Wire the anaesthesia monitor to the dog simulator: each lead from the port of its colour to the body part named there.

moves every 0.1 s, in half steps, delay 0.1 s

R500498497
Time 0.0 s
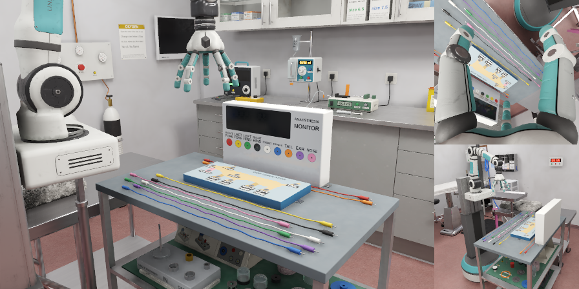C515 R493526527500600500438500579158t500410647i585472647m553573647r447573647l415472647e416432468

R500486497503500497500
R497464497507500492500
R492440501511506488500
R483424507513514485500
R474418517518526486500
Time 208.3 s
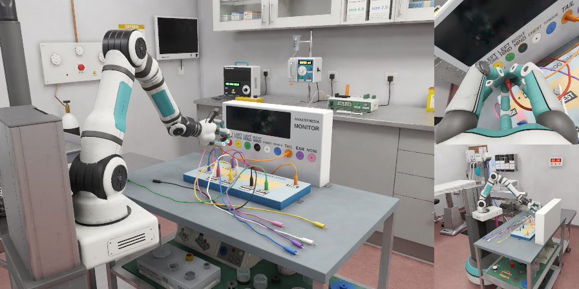C515 R507590628573534559481593470010t500489641i510496641m511508642r489509642l490496641e438500519

Rt500506497
hold
Rt500507497
hold
Rt500507496i486505491m486488490l514505491
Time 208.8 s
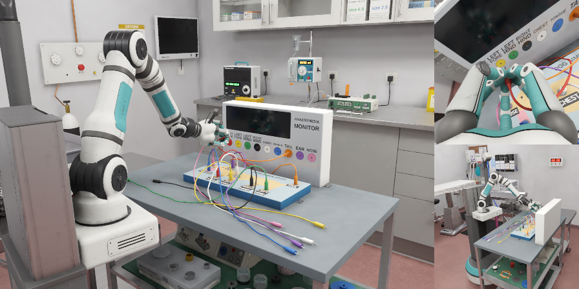C515 R507590628573534560481594470010t500489642i510496642m511508643r490509643l490497642e438500519

Rr512488490
R501496498
Rt500507496i486506491m486487489r513488490
hold
hold
R494506510500494500500t500508495i485506490m486487488l515505490
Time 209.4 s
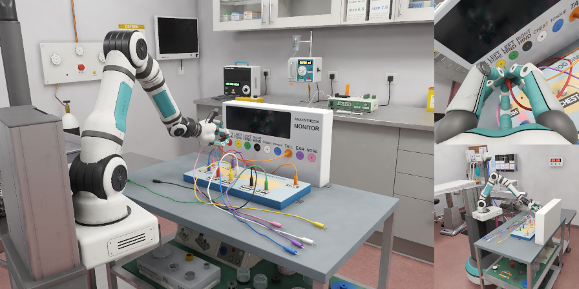C515 R507590629573534560481594470009t500489642i510496642m511508644r490509643l490497642e438500519

R487516526498490499500r513488489
R483524544496486499500
R479530557496484499500
R487534563498486499500
R498534562501490498500
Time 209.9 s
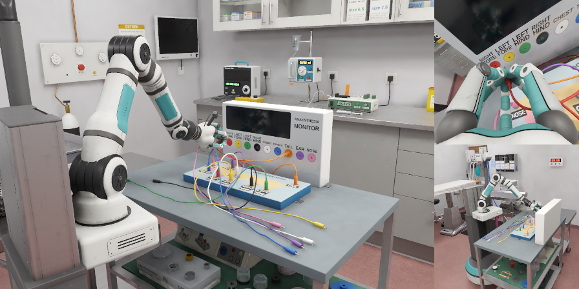C515 R503597640566535567486593465009t500489642i509496642m511508644r490509643l490497642e440506528

R510528549
R515518532
R511508515
hold
hold
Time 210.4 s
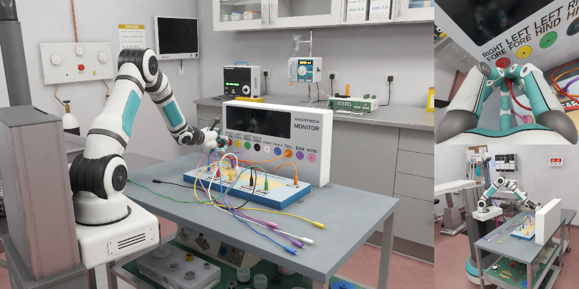C515 R506603651564534569487593465009t500489642i509496642m511508644r490509643l490497642e443512535

hold
hold
hold
R502496501
R503494505500502500500
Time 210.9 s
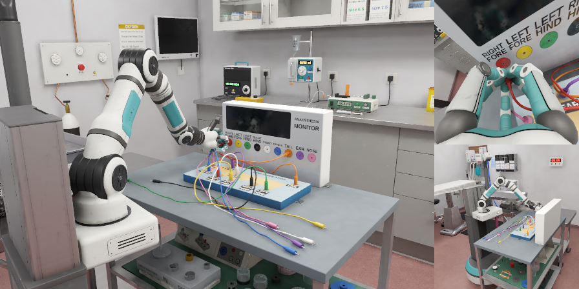C515 R506602651564534569487593465009t500489642i509496642m511508644r490509643l490497642e443512535

R506496505
R506498505
R509498505
R509496508
hold
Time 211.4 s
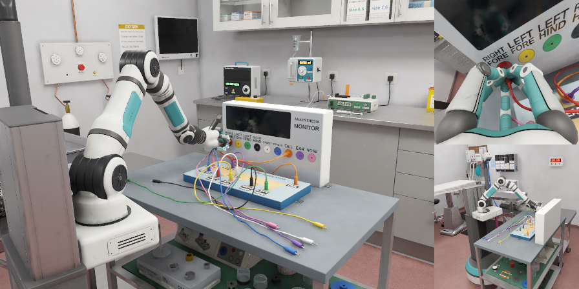C515 R508602653565535568487593465009t500489642i509496642m511508644r490509643l490497642e443514537

hold
hold
R503496500t500512493i480507486m483483484r516484485l520507486
R505498504t500522484i469511471m475473468r523474470l531511471
R511498509t500525479i464512463m473469460r526470462l536512463
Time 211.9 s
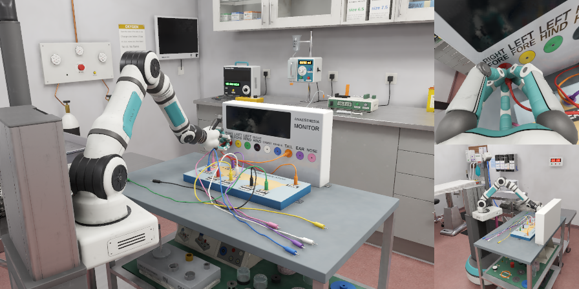C515 R508602654565535568487593465008t500491642i509496642m511508644r490508643l491497642e444514537

R515498513t500525479i464512462m472469459r526470461
R517498517t500524479i464512462l536511463
R518498519
hold
R517498515r527470461
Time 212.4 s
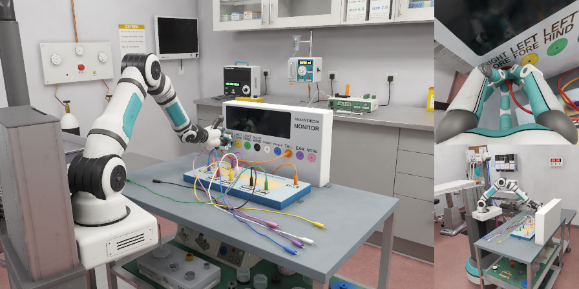C515 R509602655564535568487593465007t500493641i509497642m511508644r490508643l491498641e444516538

hold
hold
R510498506
R504498501
R503498497
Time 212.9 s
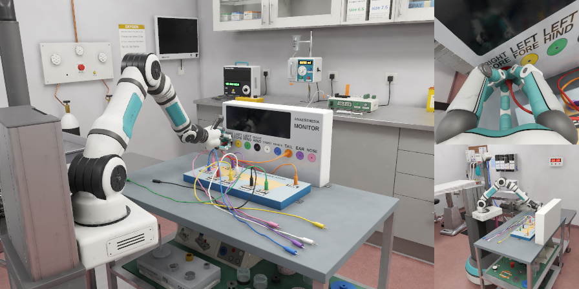C515 R509602655565535568487593465007t500493641i509497642m511508644r490508643l491498642e444516538

R501498496t500523481i464511464m473469460r526470462
Rt500516488i472509476m478475473r521476474l528508476
Rt500500499i492503495m490492493r509493494l508502495
Rt500489505i509497504m501507502r499507503l491497504
R500496494t500488505i512497505m502509503r498509504l488496505
R494496489m502510503r498510503l487496505
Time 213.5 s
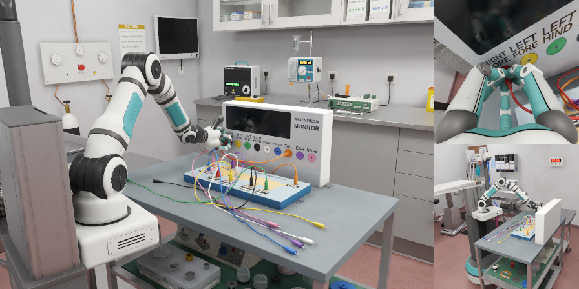C515 R509602655565534568487593465014t500486644i512495644m512510645r488511645l488496643e444515538

R488498484i506498502m501508502r499508502l493498502
R489498485m501504501r499506501l498500500
Rr500503501l501501500
hold
Rm500499500r501500500
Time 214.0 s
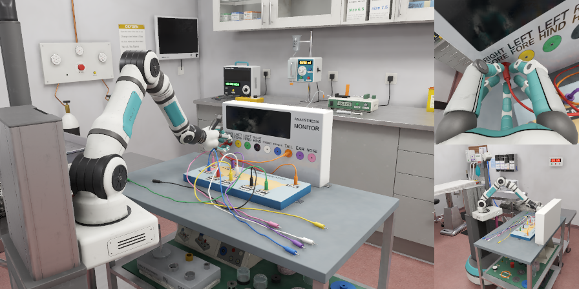C515 R507602653565534568487593465030t500479647i520493647m513519647r487521648l479493647e443514537

Rr501499500
R495496493t500497500i503500500m501501500r499501499l498499500
R488492484t500496500i504499500m502503500r498502499l496499500
R480488469497498500500m503504499r497502499
R474482451496498502500
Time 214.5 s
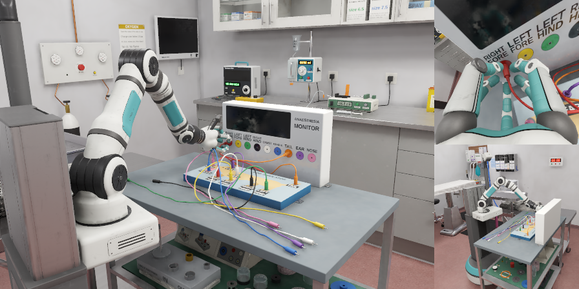C515 R505601650564535568487593464034t500476647i523493646m514520647r486521647l477493647e442511534

R473474428496500502500
R476470404493504502500m500501500r499500500
R486470386492510503500m499499501
R498474378490518505500
R508478376490524505500r501499500
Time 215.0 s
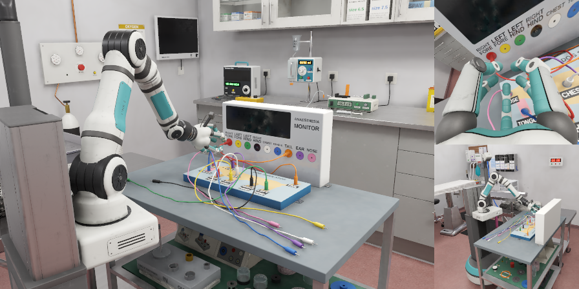C515 R500595627566540563483590460036t500475647i524492647m515521647r484522647l476493647e437500519

R515484377491530508500m500499500
R522488378488536511500
R528490378488538514500
R531494380488540516500
R534496380490542518500
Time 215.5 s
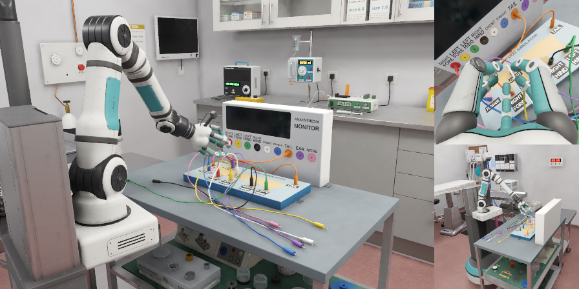C515 R506592589578553534460583461035t500475647i524492647m515520647r485521646l476493647e431491497

R536498380491544522500
R541500381493546526500
R542504383495546527500
R542506383498548530500
R545506382501550533500
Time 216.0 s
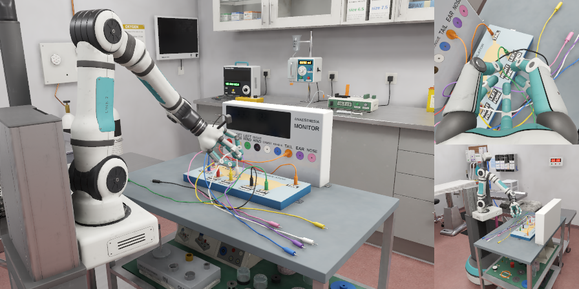C515 R515593560571570503432570477035t500475647i524492647m515520647r485521646l476493647e429489487

R547508384505550534500
R548512385508550534500
R548514388512548532500
R547516389516548530500
R547516392516546527500
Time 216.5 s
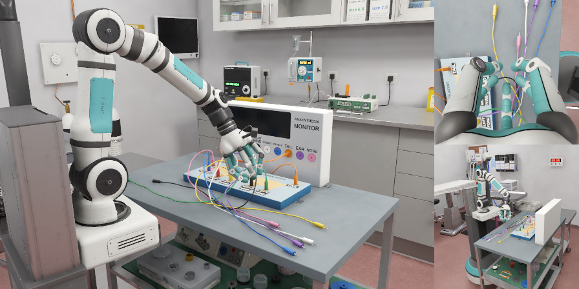C515 R528598525538591483412542523035t500475647i524492647m515520647r485521646l476493647e433489484

R546520394519544524500
R544524395520544523500
R543528394521542521500
R546534394524540518500
R543540397521538516500
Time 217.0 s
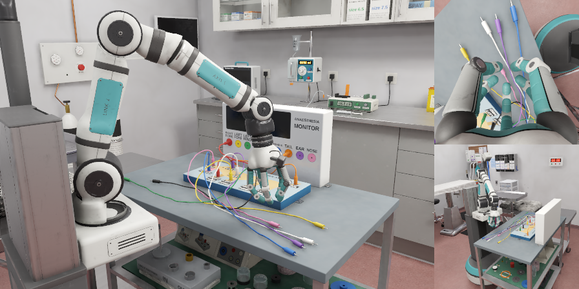C515 R539605499513599491422516560035t500475647i524492647m515520647r485521646l476493647e443491484

R537544413515530513500
R528544434508520509500
R516542461502512507500
R507532480500506506500
R501516493
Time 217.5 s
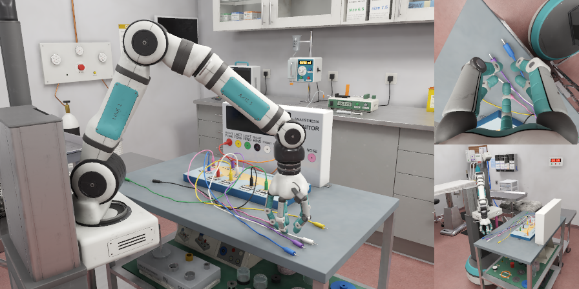C515 R546617481501600500436501577035t500475647i524492647m515520647r485521646l476493647e462497479

hold
hold
hold
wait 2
R497498500
hold
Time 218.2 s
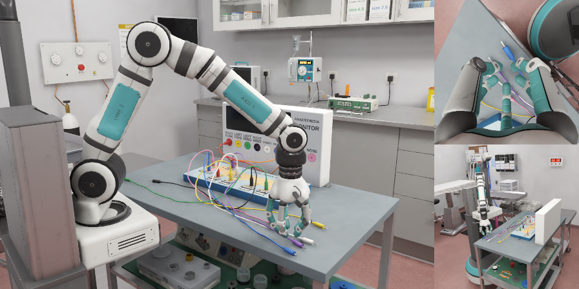C515 R546618481501600499436501577035t500475647i524492647m515520647r485521646l476493647e462497479

hold
R498508485500502500500
R497518470500504500500
R498526463500506500500
R498530466500506500500
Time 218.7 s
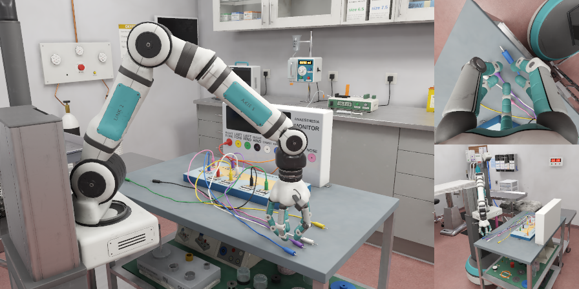C515 R546620478501600499437501578035t500475647i524492647m515520647r485521646l476493647e463498478

R497530479
R497526492t500502500i498501500m498498500r501499500l503500500
R498518499t500505500i495502500m496495500r503496500l506501500
R498512499t500505500
R498506499t500500499i495501500r503496500
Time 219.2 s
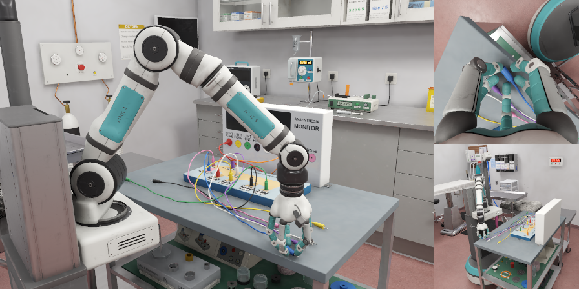C515 R546628473501600499439501579029t500478647i522493647m513518647r486519647l479493647e468500476

R500502497t500501499i499500499m499498498r501499499l502501498
Rl501501499
Rm499499499
R498498499
R498498499497500497500m499500500
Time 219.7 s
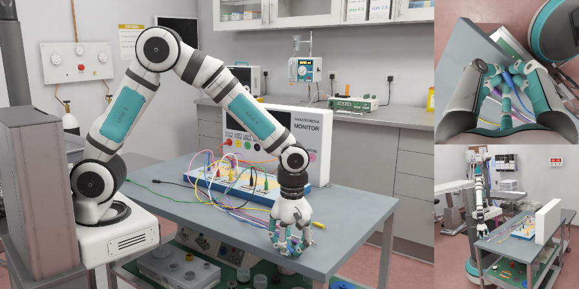C515 R546628473501600499439501579026t500479646i519494646m512516646r487517646l482494646e468500476

R496496502487500491500
R495494503475500480500
R493492505469500475500
R492492506467500474500
R493494508467500474500
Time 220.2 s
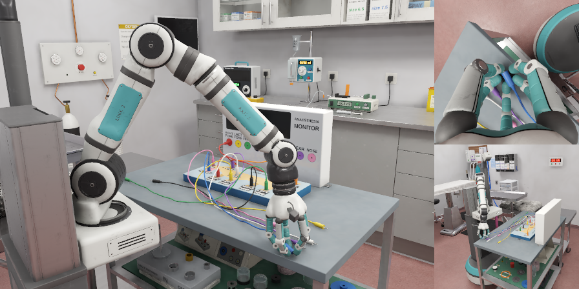C515 R546628473513598483440521577025t500480646i520494646m512516646r487517646l482494646e463498480

R493494508467500474500
R495494506466500472500
R495496506464502471500
R495496506466502472500
R497496503478500483500
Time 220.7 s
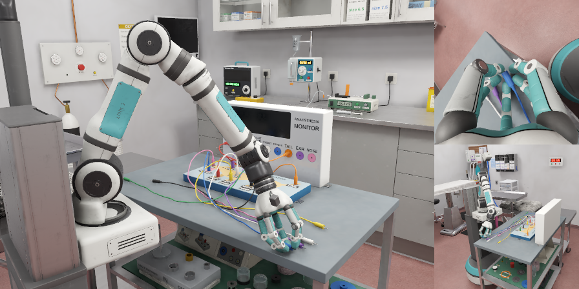C515 R545626474537579451452562563025t500480646i520494646m512516646r487517646l482494646e461497489

R500498500492500493500
R500498497
hold
Ri499500500m499499500
R500500494511500509500t500505498i493502497m495494496r505494497l507502496
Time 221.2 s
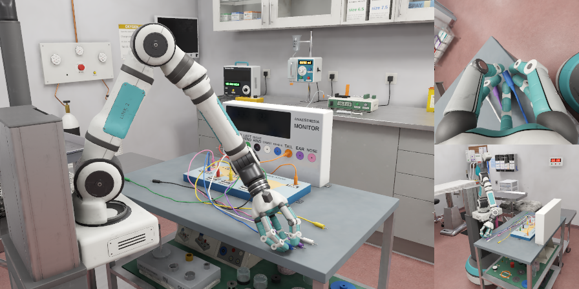C515 R545626475541573446455568558025t500480646i520494646m512516646r487517646l482494646e461498490

R504500490525500520500t500511495i485505492m490487491r510487492l515505491
R505498488533500523500t500515492i480507487m487482486r513482487l520506487
R504500490531500525500i485505490m488486489
R504498495521500516500r510489491l514506491
Rt500507496i489504493
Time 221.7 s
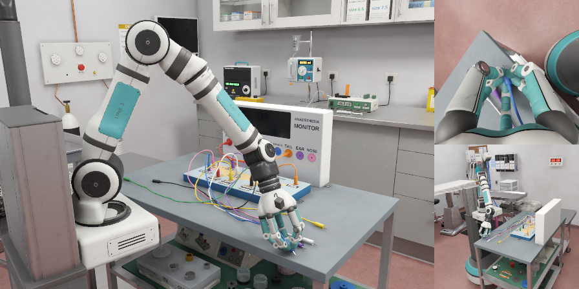C515 R546626473526590466445543572011t500487643i511496641m509509643r490510643l489496642e460496484

hold
R499498502495500496500l514506490
R499498502494500495500
R497500500495500496500m488489490
hold
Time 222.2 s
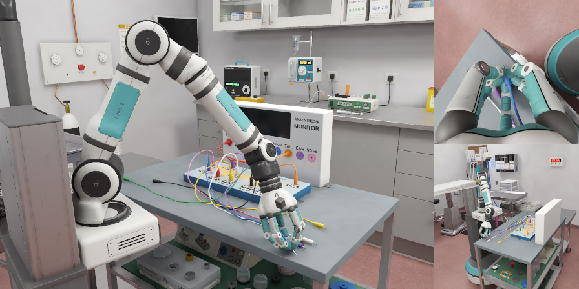C515 R546626474528589464446546571011t500487643i511496642m509509643r491511643l489496642e460496484

Ri489505493l514507490
R498498499
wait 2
R497488503500498497500
R496472507500496494500r510490492
R493456520499492492500
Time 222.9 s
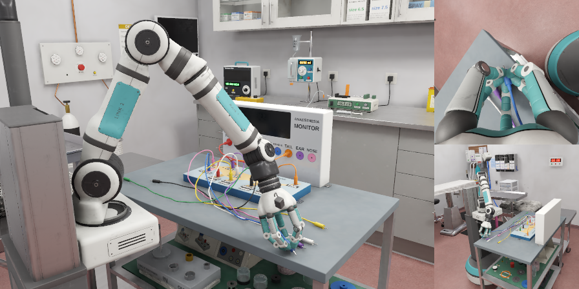C515 R546625474529588463446547570011t500487643i511496642m509509643r491511643l489496642e459496484

R491444537496484489500m487489490
R491440561492468485500
R493438587488454484500
R494444601485446484500
R495454608483444483500
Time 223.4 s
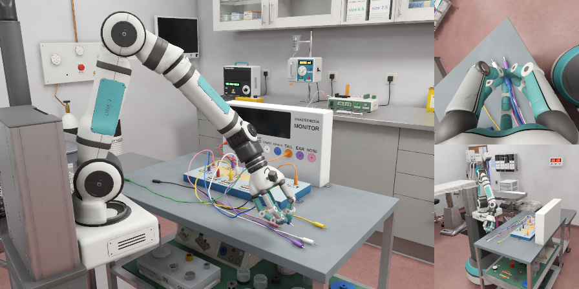C515 R544611488548582467438557553011t500488642i510496642m509510643r491511643l489496642e443491484

R497462612480442483500r511490491l514507489
R499468613480442483500
R499474613482442484500
R500476615483444483500m487489489
R501480613483446483500
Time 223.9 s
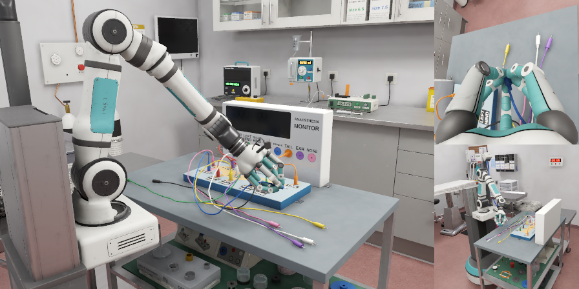C515 R544600523574566490433575499011t500488642i511496642m509510643r491511643l489496642e436490487

R503484615483448483500
R504486616485448484500m486489489l514507489
R504490616485450484500
R507492616488452484500t500506496l514508489
R509494614488454484500
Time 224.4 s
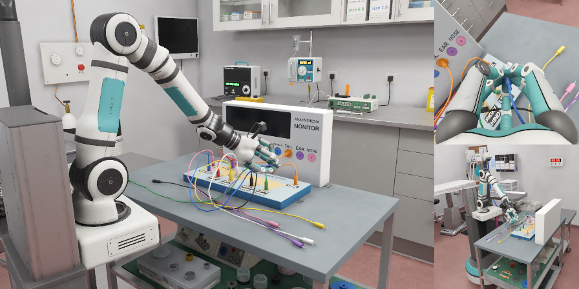C515 R545596553582555515453580462011t500488642i510496642m509510643r491511643l489496642e440491493

R510498616488458484500t500509495i487504492m489487490r511487490l515505491
R510502616488458484500
R513506615489460485500
R517510614491464486500t500508495i487505491
R518516601492472488500
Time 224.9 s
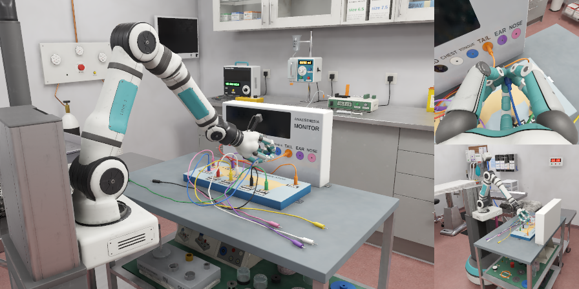C515 R547596587578547542486578439010t500488643i510496642m509509643r491511643l489496643e449497505

R519522584495480490500
R519522560500486494500
R519522538
R514514518t500509495m488487490r511487490
R506504505
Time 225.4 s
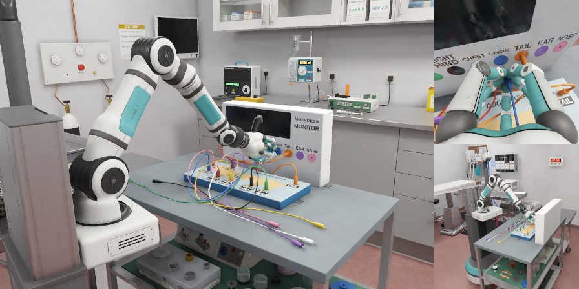C515 R552602609573543553502576435010t500488643i510496642m509509643r491511643l489496643e458506519

Ri486505491m488487489l516506490
hold
R501498496l516506489
Rt500510494m487486489
hold
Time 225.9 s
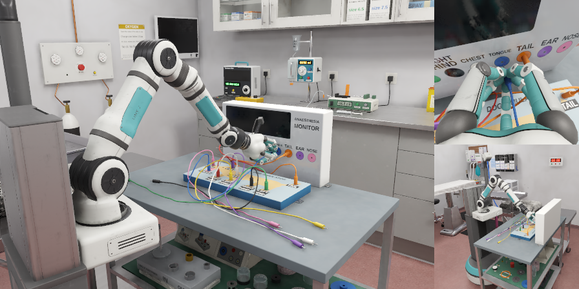C515 R553603610573543553502576435010t500488643i510496642m509509643r491510643l489496643e458506519

R502498494
hold
hold
hold
R500498500
R502496504
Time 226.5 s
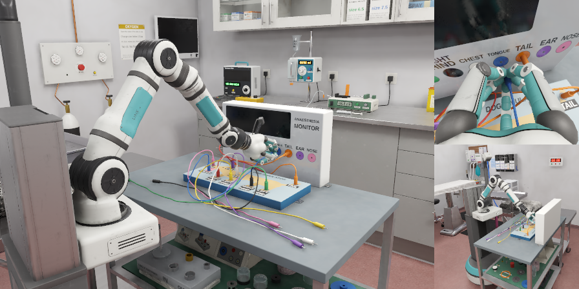C515 R553603609573543553502576435010t500488643i510496642m509509644r491510643l489496643e459506519

R505496507
R508498509
R508500509
R509498508
hold
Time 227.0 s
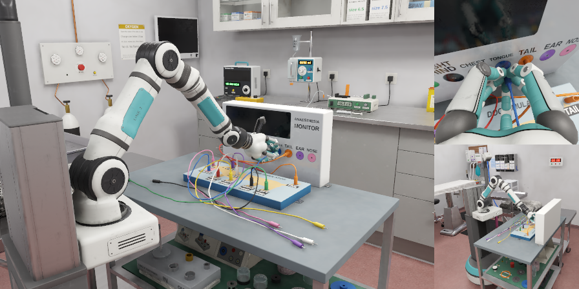C515 R555603612573543553502576435010t500488643i510496642m509509644r491510643l489496643e460508520

hold
hold
R503498500t500518487i475509479m481477476r518477478l527509477
R506498502t500527478i465512464m475469461r524469463l537513462
R511496509t500527477i465512463m474468459r525468461l537513461
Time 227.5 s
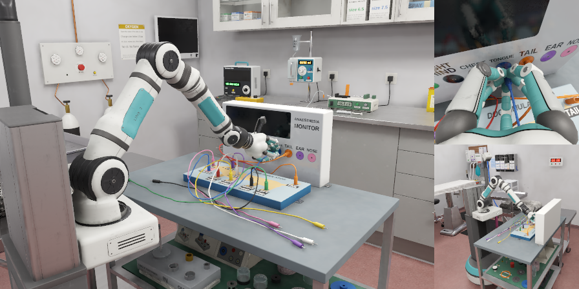C515 R555603613573543553502576435008t500490642i509496642m509508643r491510643l490497643e460508521

R517498515t500526478l537512461
R518500516l537511462
R521500519t500524479l537510462
R515498513t500525479l537511462
hold
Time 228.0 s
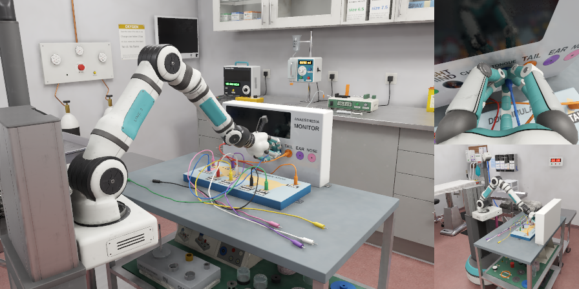C515 R557603615573543553502576435007t500492641i509497641m509509643r491511643l490498642e461510522

hold
R510498504
R504498498
R501498496
R500498494t500519485i472509475m479474472r520474473l530509474
Rt500507496i489504493m492490493r508490493l512504493
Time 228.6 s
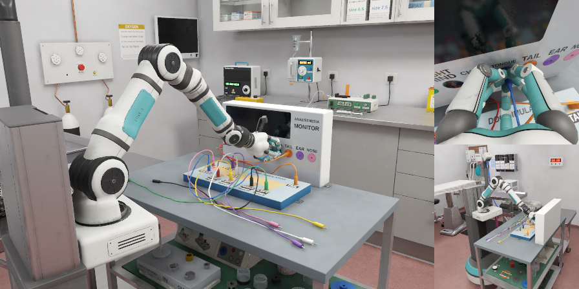C515 R557603615573543553502576435007t500491641i509497641m509508643r491510643l490498642e461510522

Rt500499500i500501500m499500500r501500500l500501500
R501498496i501500500m500501500r500501500l500500499
R498498493t500500499r500500499l500500499
R493498486
R489500482
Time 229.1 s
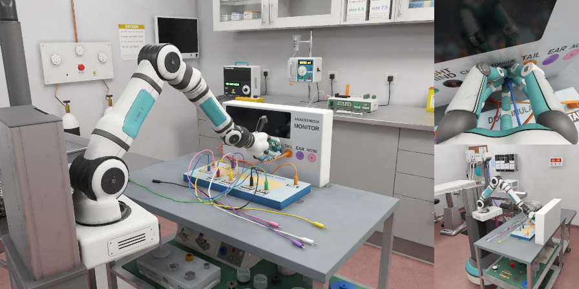C515 R556602614573543553502576435013t500489642i511496643m511511645r489513644l487497643e460509521

R489498485
Rt500502498i499501499
Rm499499499
Rt500502499l502501498
Rl503502498
Rr502498498
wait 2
Rl503502498
hold
Rl504502498
Rt500502499
R492494491t500499499i502499500m501501499r500500499l501501498
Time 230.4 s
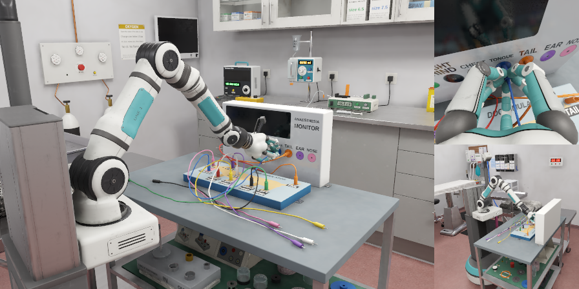C515 R555603612573543553502576435012t500489642i512497642m511511644r490512643l488497643e460508520

R482490481499500502500t500493501i507498502m503506500r497504501l495498500
R471482466t500489503i509497503m504507501r496507502l491496502
R461474450499500502500t500490504i509497503m503507502r495508503l490496504
R456466426499504502500t500493503m502505502r496507503
R454462401502514504500t500496502i504498502r497506503l495498503
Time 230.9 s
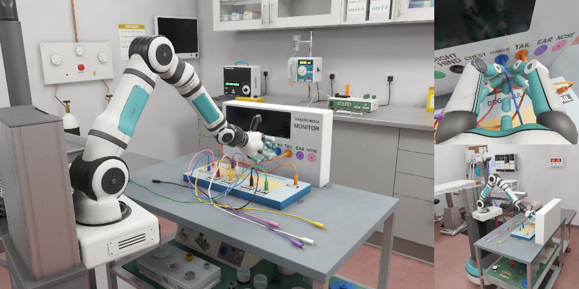C515 R549599606573544553502575434027t500479644i519494645m514517645r486517645l481495644e455503515

R463464385506528508500r499503502
R477470378508542512500r501500501
R490480382511552515500r501498499
R497488388510556516500i501500500r501498499
R503494394510558519500
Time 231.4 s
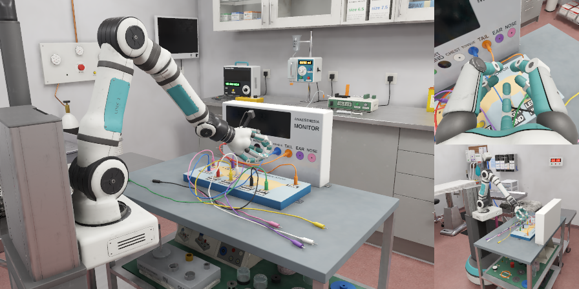C515 R540591573582549529473579445034t500476646i523492646m515519646r485521647l476493647e439492496

R508498395511560523500
R512502396512562526500
R513504397513564530500
R516508397516564533500
R519512400521562534500
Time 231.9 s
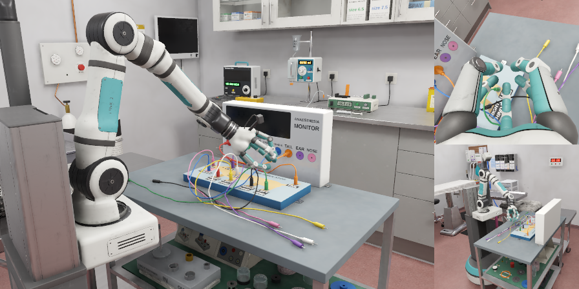C515 R542592543573567491432571481034t500476646i524492646m515520646r485520647l476493647e438491491

R519514402522560535500
R520516405525560535500
R521520407528558535500
R522526405532556533500
R525532402533556532500
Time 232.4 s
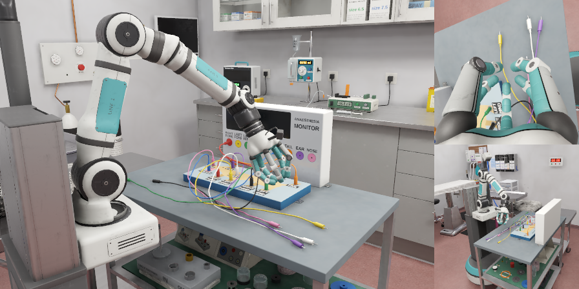C515 R547598517537590479418542539034t500476646i524492646m515520646r485520647l476493647e446492488

R525538399535556530500
R524546404534552528500
R522554415528540522500
R516556434517528517500
R509548460508516512500
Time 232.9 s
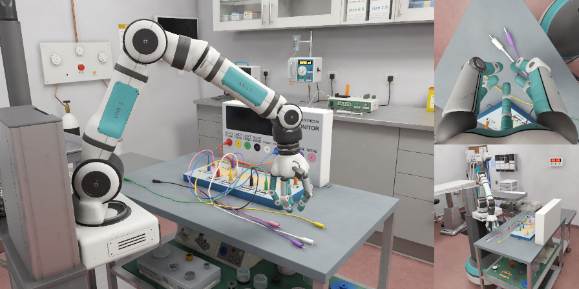C515 R552609494508600496438507578034t500476646i524492646m515520646r485520647l476493647e460496483

R503536481502508507500
R501518493
R497504497499500502500
hold
hold
